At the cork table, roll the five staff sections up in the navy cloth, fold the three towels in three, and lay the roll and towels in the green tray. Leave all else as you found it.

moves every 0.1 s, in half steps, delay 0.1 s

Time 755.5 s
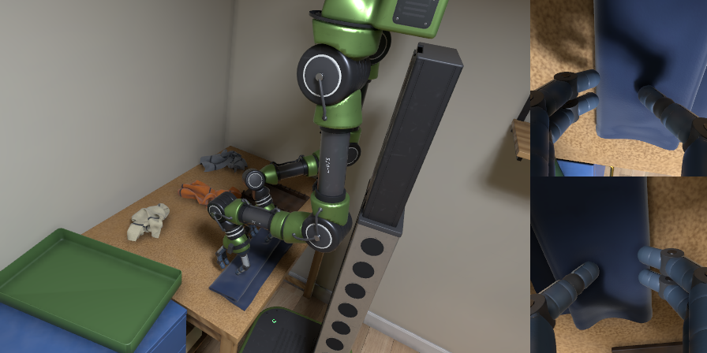C531 R522721504497600502414496551035t500473646i512525647m488525647e587637534 L496721461492600505586509449035t500527646i512475647m488475647e553636420

R503490500501500501500t500477499i500519500m500519500 L506490497501500504500t500523499i500481500m500481500
R506482497504500504500t500467497i500524500m500525500 L511484494503500506500t500531498i500476500m500475500
R510474496506500508500t500461495i500527500m500527500 L516478490503500506500t500527499i500473500m500473500
R517476491t500460493i500527500m500527500 L523478486t500524500i500472500m500477500
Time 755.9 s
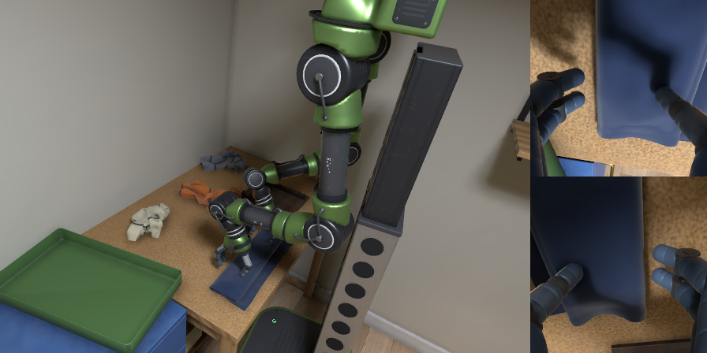C531 R522720504496600502414495551072t500453645i512542647m488542647e588637535 L497719461491599506586511449073t500548645i512458647m488458647e554635419

R524484487t500474496i500517500m500517500 L527484484t500512501i500480499m500481499
R524492487t500498502i500511499m500511499 L525492486t500508500
R520496489t500510505 L521496490t500503500m500494499
R513498493t500511504 L511498494
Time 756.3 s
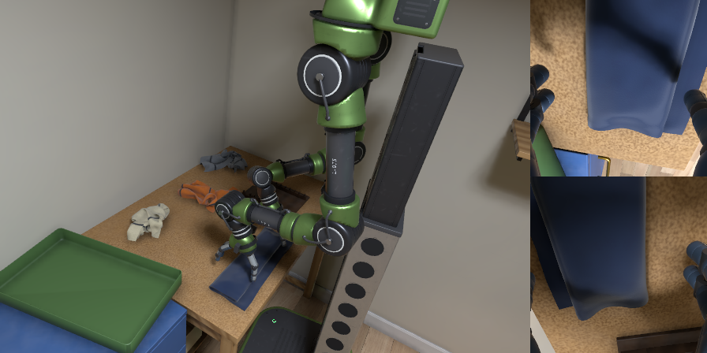C531 R525716502493600505414492551126t500420642i512569647m488569647e592637537 L501716458489599507585513450123t500571645i512430647m488431647e560634415

hold
Rt500503501
hold
hold
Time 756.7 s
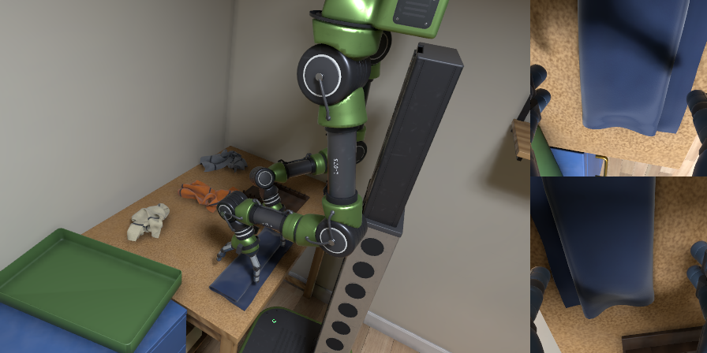C531 R526716502493600504414492551125t500428645i512570647m488570647e593637537 L502716458489599507585513450125t500572645i512430647m488430646e560633415

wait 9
L503502500
R500502500
R501508499499500499500 L503508500499500499500
R501514499497500497500 L501512499499500496500
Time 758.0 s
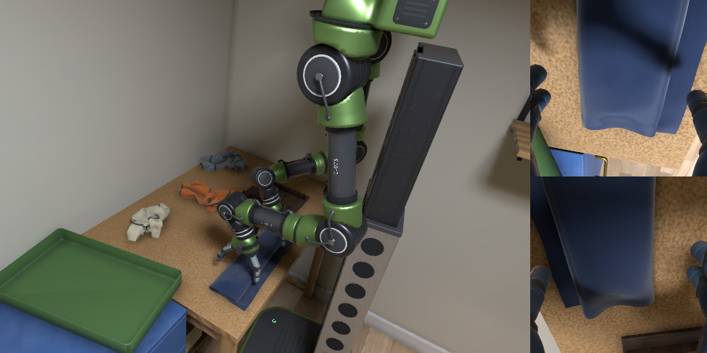C531 R526717502493600504414492551125t500428645i512570647m488570647e593637537 L502717458490599507585512450125t500572645i512430647m488430646e560633415

R503520500497500494500 L501520499497500494500
R503524500497500494500 L501524499496500493500
R503530500496500493500 L503530500494500492500
R501532499494500492500 L501532501493500490500
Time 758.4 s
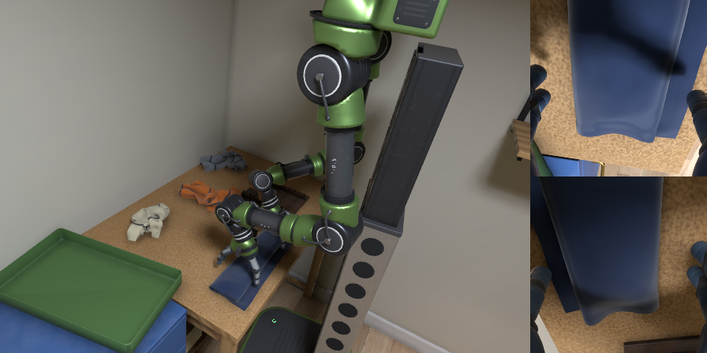C531 R527720502496600503414495551125t500428645i512570647m488570647e591637536 L503720457493600505586509449125t500572645i512430647m488430646e558634416

R500534500494500492500 L500534500493500490500
R500532500494500492500 L500532500493500490500
R501528501 L500526500494500492500
R500520500499500496500 L501518501496500493500
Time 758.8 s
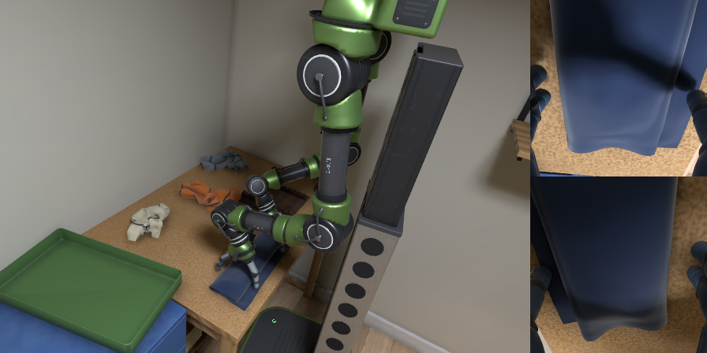C531 R527727501502600499414502551125t500428645i512570647m488570647e586637534 L503727457499600500586501449125t500572645i512430647m488430646e552636421

L501510501
R503504500499500499500
hold
L501500499
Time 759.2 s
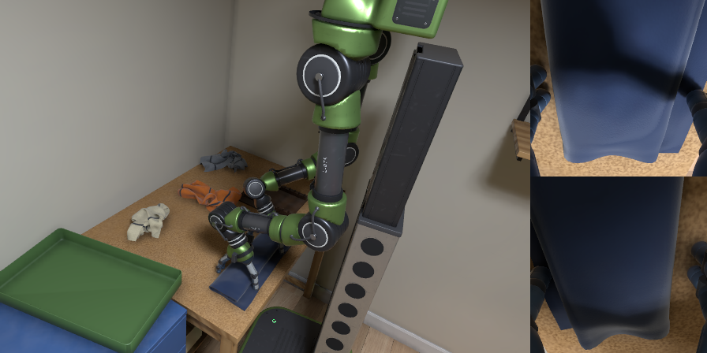C531 R526728501503600498414503551125t500428645i512570647m488570647e585637534 L503728457501600499586498449125t500572645i512430647m488430646e551636422

hold
hold
hold
hold
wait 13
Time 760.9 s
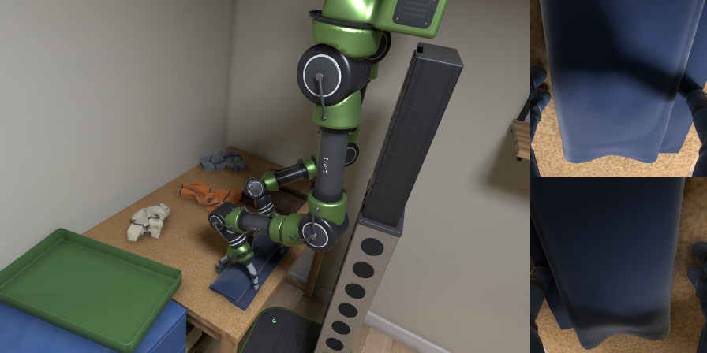C531 R527728501503600498414503551125t500428645i512570647m488570647e585637534 L503728457501600499586499449125t500572645i512430647m488430646e551636422

hold
hold
hold
hold
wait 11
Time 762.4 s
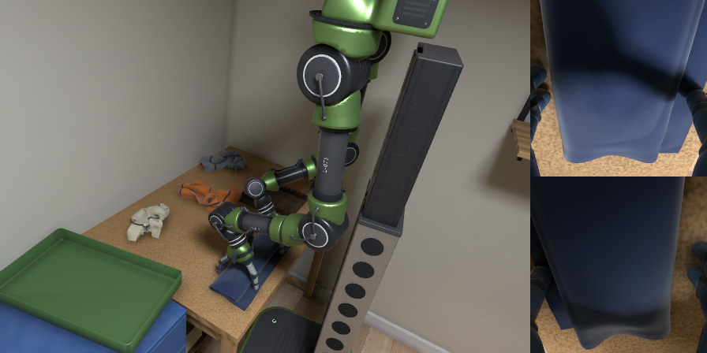C531 R527728501503600498414503551125t500428645i512570647m488570647e585637534 L503728457501600499586499449125t500572645i512430647m488430646e551636422

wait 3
R500500500t500504500i500497500m500497500 L501498501499500499500t500496500i500504500m500504500
Rt500512500i500488500m500489500 L499498501499500496500t500488500i500512500m500512500
R499498501t500512500i500488500m500488500 Lt500488500i500512500m500512500
R499498501t500512500i500489500m500489500 L499498501499500496500t500488500i500511500m500512500
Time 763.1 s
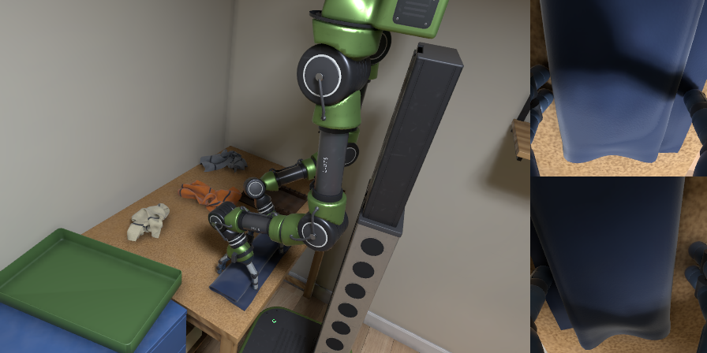C531 R527728501503600498414503551115t500434646i512566647m488566647e585637534 L503728457502600499586498449115t500567646i512435647m488435647e550636422

R499498501499500499500t500512500i500489500m500489500 Lt500488500i500512500m500512500
R499498501t500512500i500489500m500489500 Lt500488500i500512500m500512500
R499498501t500508500i500489500m500489500 L500500500t500488500i500512500m500512500
R499498501t500497500i500488500m500489500 L499500501t500488500i500512500m500512500
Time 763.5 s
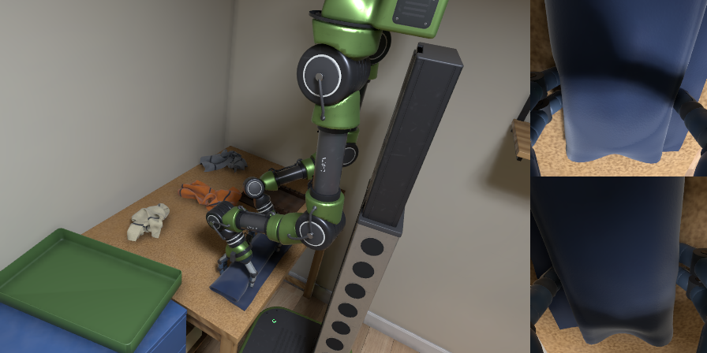C531 R526728502503600498414504551088t500447645i512552647m488553647e585637534 L502728458504600498586496449087t500553645i512448647m488449647e549637423

R497500503501500499500t500494500i500488500m500488500 L497500503t500488500i500512500m500512500
R497500503i500488500m500488500 L496500504t500497500i500502500m500501500
R494500503t500505500i500499500m500499500 L496498504t500492500i500506500m500506500
Rt500515500i500496499m500496499 L494500503t500485498i500511499m500511499
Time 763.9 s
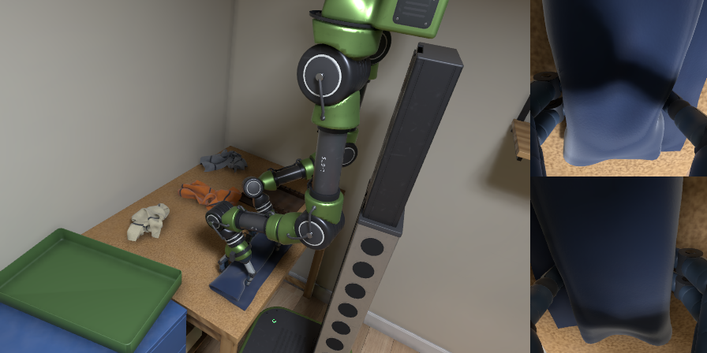C531 R525728502504600498414505551077t500445645i512539647m488540647e584638534 L502728458504600498586495449065t500542646i512459647m488460647e548637423

R494500503t500522499i500491498m500491498 L494498503499500499500t500481496i500515498m500516498
R496500504t500522498i500487498m500487498 L494498503t500482496i500515498m500516498
R496498504t500519497i500485498m500485498 L496498504t500484497i500514498m500515498
R496498504499500499500t500517497i500485498m500485498 L496500504i500510499m500510499
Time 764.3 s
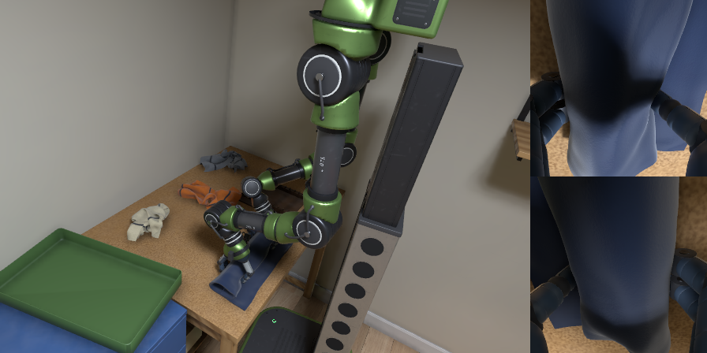C531 R524728503504600498414505551052t500463645i512532645m488533646e583638533 L500728459505600498586495449040t500527643i512470646m488471646e547637424

R496498504t500510498i500489499m500489499 L497500503t500496500m500506499
R496500504t500506500i500493500m500493500 L496500501t500498501i500504500m500504500
R497500503t500504500i500496500m500496500 L496498501t500499501i500502500m500502500
R496500501t500503500i500497500m500497500 L494498503t500499500
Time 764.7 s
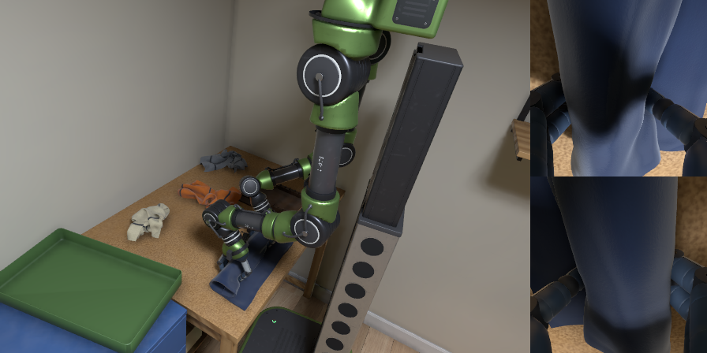C531 R523728503505600497414506551038t500469644i512524645m488525645e582638533 L500728459505600497586494449033t500525644i512474646m488475646e546637425

R494500503t500502500i500498500m500498500 L496500504t500499500i500501500m500501500
R494500503t500501500i500499500m500499500 L494500506t500499500
R496500504 L494500506t500499500
R496502504t500501500i500499500m500500501 L493500504i500500501
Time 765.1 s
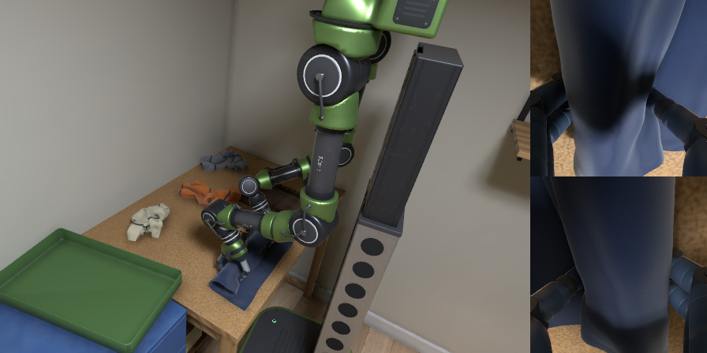C531 R522728504505600497414506551040t500467645i512524646m488525646e581638533 L498728460505600497586494449036t500527645i512474646m488475646e545637426

R494502503i500500501 L494500503t500499500m500500501
R494500503t500501500 L494500503
R494500503
R496500504 L496500504t500499500
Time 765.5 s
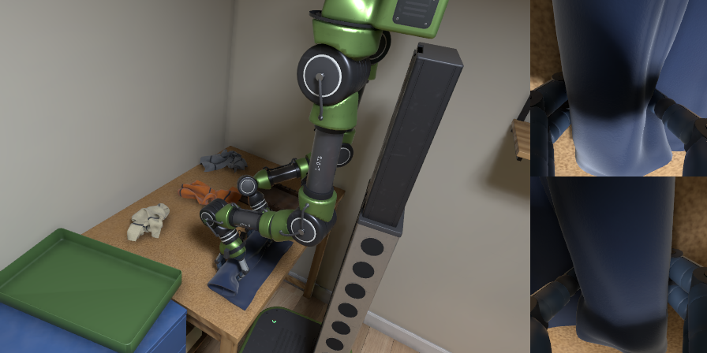C531 R521728505505600497414506551041t500467645i512524647m488526647e580638533 L497728461505600497586494449037t500528645i512474647m488474647e544637427

R497500503t500501500 L497500503
hold
hold
Rt500501500 L500500500500500500500
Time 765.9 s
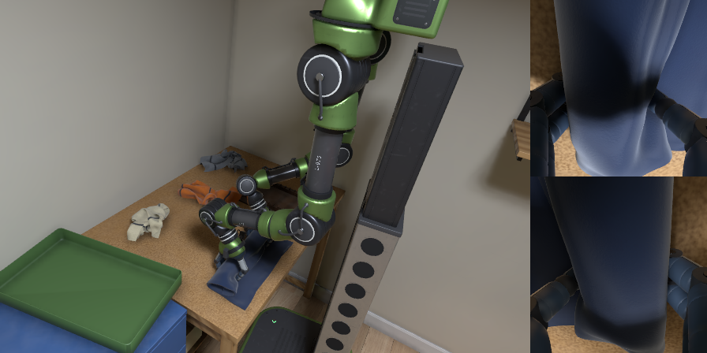C531 R521728505505600497414506551041t500466645i512525647m488526647e579638532 L497728461505600497586494449037t500528645i512474647m488474647e543637427

hold
hold
hold
R503500500m500501500 L499500501t500499500
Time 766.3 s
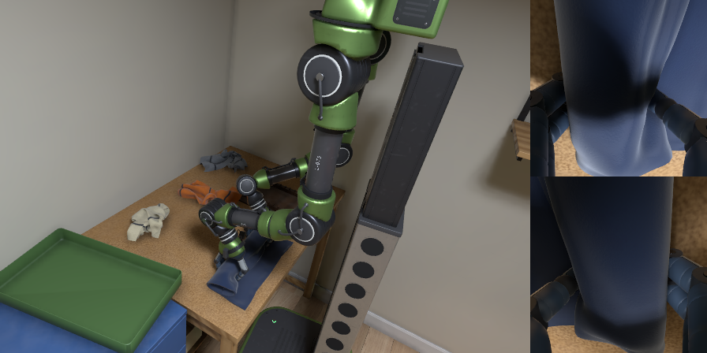C531 R521728505505600497414506551042t500466645i512525647m488526647e579638532 L497728461505600497586494449037t500528645i512474647m488474647e543637427

R504500499499500499500t500499500i500504500m500504500 L499500501499500499500t500502501i500497500m500497500
R503500500t500497500i500509500m500508500 L497500503t500507501i500492500m500492500
R499498501500500500500t500496500i500512500m500510500 L496500504500500500500t500509500i500490500m500489500
R494498503i500510500 L494500503t500508499m500491499
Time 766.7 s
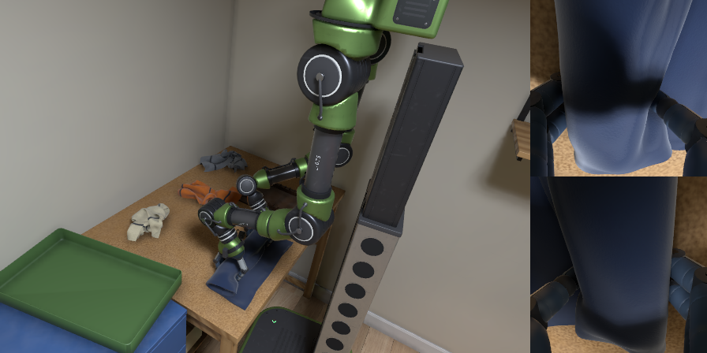C531 R521728505506600497414507551046t500465645i512528647m488529647e579638532 L496728461506600497586493449043t500531646i512471647m488471647e542637428

R494498503t500497501m500505500 L494498503t500505499m500494499
Ri500502500m500503500 L496498501m500498500
Rt500499500 L497498503500500503500t500502500
R496500504 L494500506t500501500
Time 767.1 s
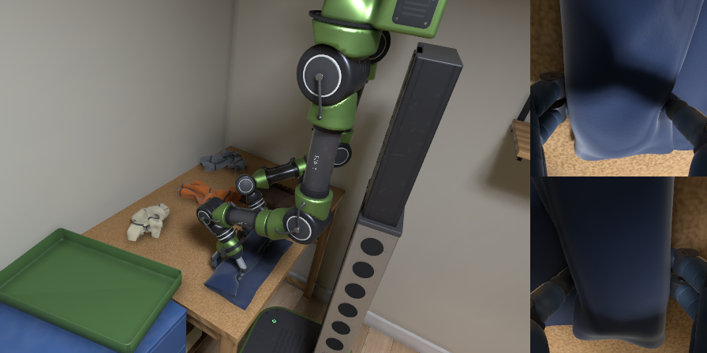C531 R520728505505600497414506551060t500460646i512537647m488537647e579638532 L495728462506600497586494449060t500540645i512463647m488462647e541637428

R490500507t500501500m500499500 L489500509t500499500m500501500
R484500510t500501500m500499500 L484500510t500497500i500502500m500502500
R484498510501500501500t500503499i500497499m500498499 L482498510t500492499i500506499m500505499
R484498510t500507499i500494499m500495499 L482498510t500488499i500509499m500508499
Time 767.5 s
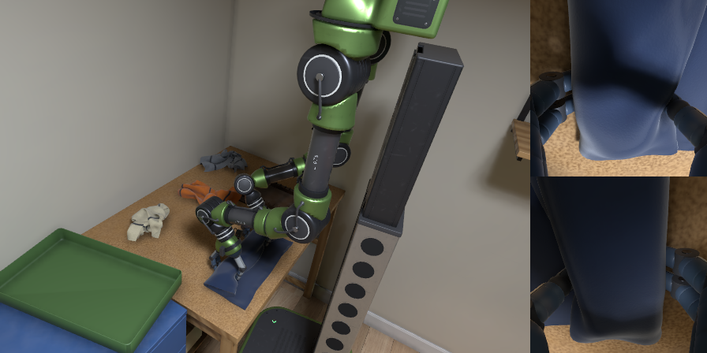C531 R518728506505600497414506551060t500460646i512537647m488537647e577638532 L493728463505600497586494449060t500540645i512464647m488463647e540638429

R484500510t500511498i500492499m500492499 L484498510
R483500511t500509499m500494500 L484500510m500505499
R483500511t500506500 L484498510t500496500i500504500m500504500
R484498510 L484498510t500498500m500503500
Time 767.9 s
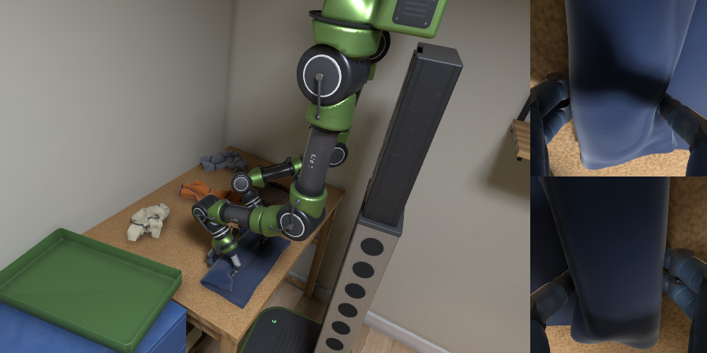C531 R515728508505600498414506551049t500466645i512532646m488533646e575637532 L490728465505600497586494449047t500533645i512469646m488468646e537638431

R486498509t500503500 L486498509i500503500
R490498507t500502500i500498500m500498500 L490498507
Ri500499500m500499500 Lt500499500i500502500m500501500
Rt500502500 Li500501500
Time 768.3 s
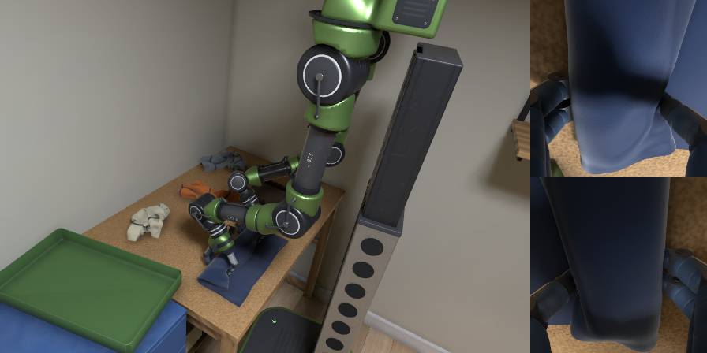C531 R513728510505600497414506551049t500465645i512532646m488532646e572637531 L487728467505600497586494449046t500533645i512470647m488469646e534638433

Rt500502500
Rt500501500 Lm500501500
hold
Lt500499500
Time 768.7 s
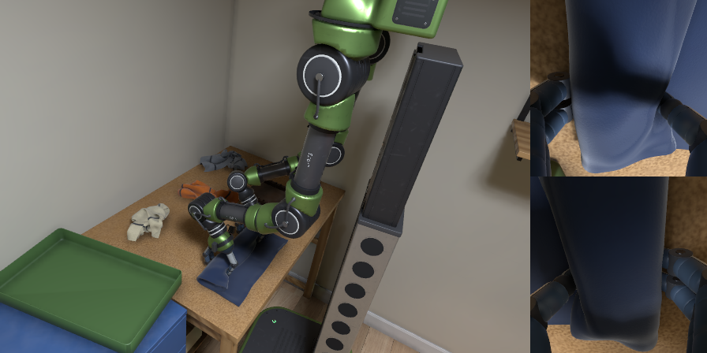C531 R512728510505600498414505551050t500465646i512532646m488532647e572637531 L487728467505600497586494449048t500534645i512470647m488469647e534638433

Rm500499500 Lm500501500
hold
hold
hold
Ri500500501
hold
Ri500499500m500499500
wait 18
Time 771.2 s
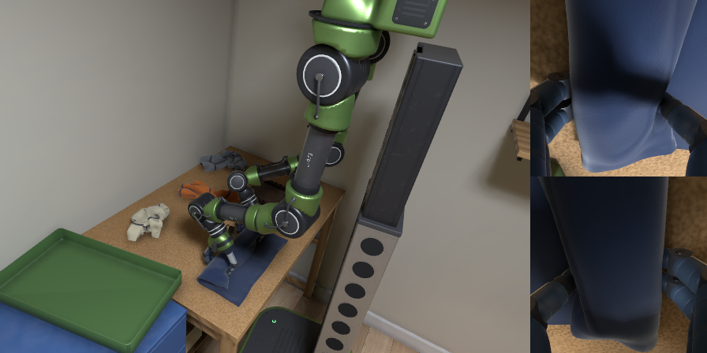C531 R512728510505600498414505551050t500465646i512532647m488532647e572637531 L487728467505600497586494449048t500534645i512470647m488469647e535638433

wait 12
Rm500500499
Rt500499500i500502500m500502500 Lt500501500i500498500m500498500
Rt500497500i500505500m500505500 Lt500504500i500494500m500495500
Rt500496500i500507500m500506500 Lt500506500i500492500m500493500
Rt500496500m500505500 Li500493499m500494500
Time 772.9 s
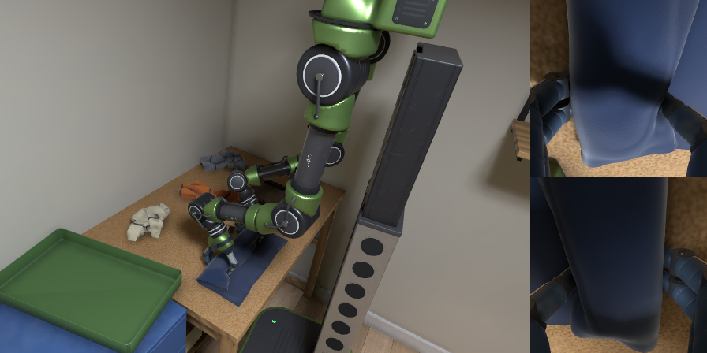C531 R512728510505600498414505551057t500462646i512536647m488536647e572637531 L487728467505600497586494449056t500538646i512465647m488465647e535638433

Lt500503500
Lt500501500i500498500
hold
R500500500 L500500500
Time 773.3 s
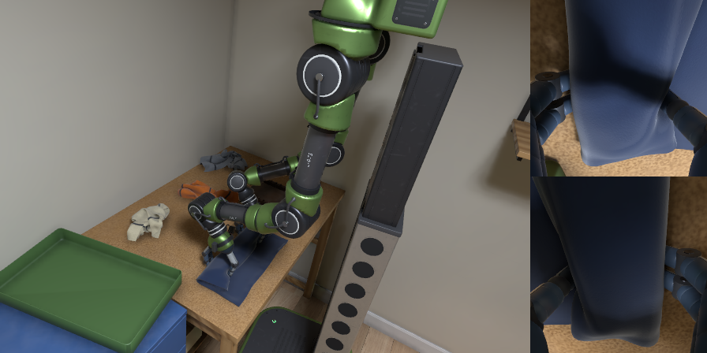C531 R512728510505600498414505551062t500459646i512539647m488539647e572637531 L487728467505600497586494449062t500540645i512461647m488461647e535638433

R496500501 L494500503
R492498506t500501500 L490498507
R487498507 L487498507
R486498509 L486498509
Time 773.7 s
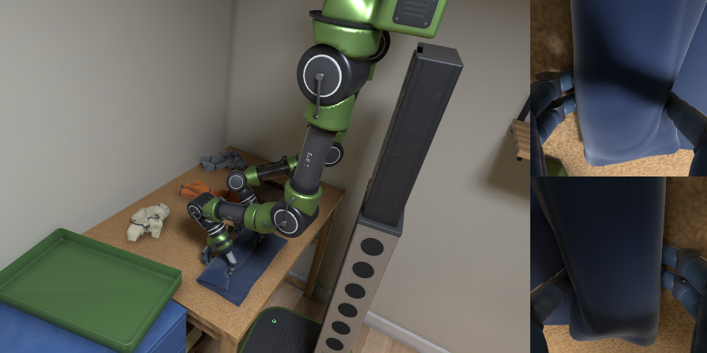C531 R511728511505600498414505551062t500459646i512539647m488539647e571637531 L486728467505600497586494449063t500541645i512461647m488461647e534637434

R486500509 L486498509
R486500509 L484498510t500499500
R486498509 L487500510
R484498510t500502500 L486500509
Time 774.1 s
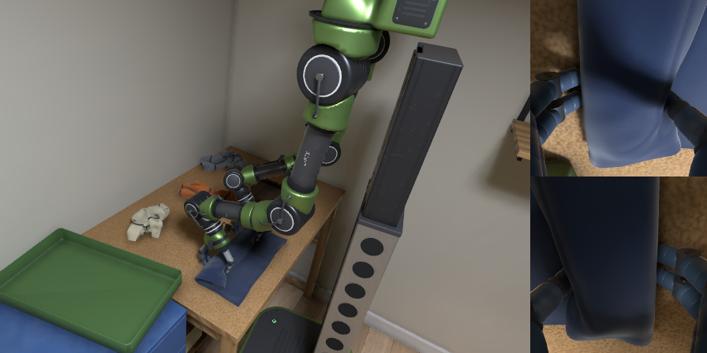C531 R508728512505600498414506551063t500458646i512539647m488539647e568637531 L483728469505600497586494449063t500541646i512461647m488461647e531637436

R486500509t500503500 L484498510
R486500509 L486498509t500498500
R486498509 L486498509
R486498509 L489498509
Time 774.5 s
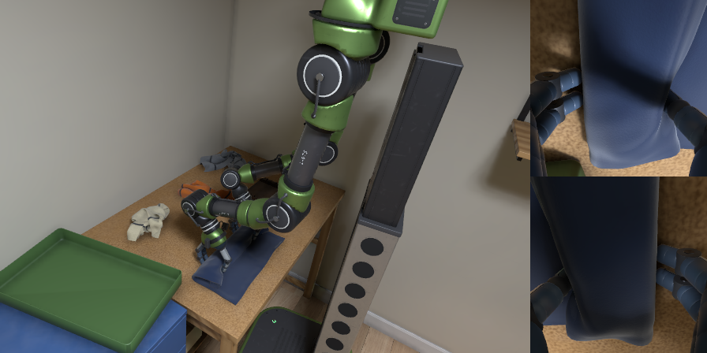C531 R506728514505600497414506551063t500459646i512539647m488539647e566636531 L481728470505600497586494449063t500541646i512461647m488461647e528637437

Rt500503500 L490498507t500497500
Rt500503500
Rt500504499
hold
